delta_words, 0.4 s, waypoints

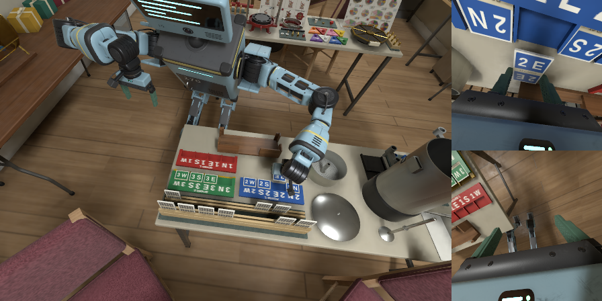R -304 591 638, 0 100 0, -95 0 30, 110. L 298 800 449, 6 86 51, -99 0 11, 56. Base. Camera 833, 5 83 56, 100 -6 0

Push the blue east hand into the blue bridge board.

R up 1 L left 4 down 8 near 31 tipaway 9 tipright 1 close 8
